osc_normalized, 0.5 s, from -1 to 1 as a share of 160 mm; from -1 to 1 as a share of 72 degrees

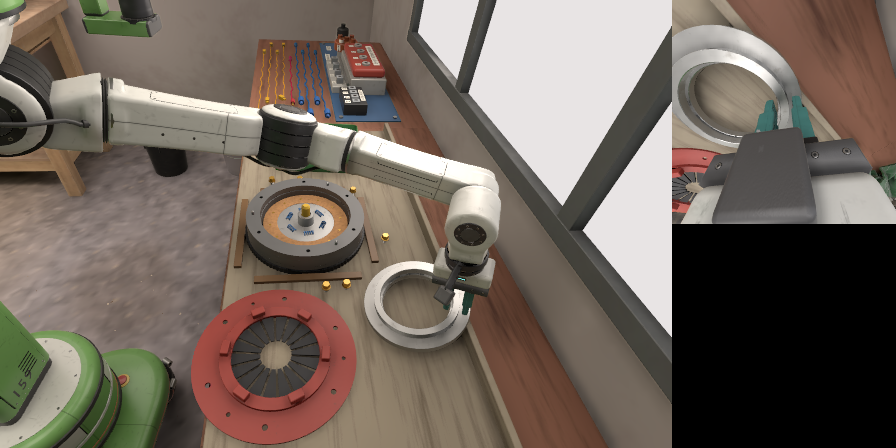R 1004 -19 104, 17 2 -99, 90 -41 15, 24. Base. Camera 734 -451 696, 4 73 -68, 100 0 6

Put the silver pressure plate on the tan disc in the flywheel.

[0.015, 0.000, -0.101, 0.000, 0.000, 0.000, 0.49, 0.000, 0.000, 0.000]
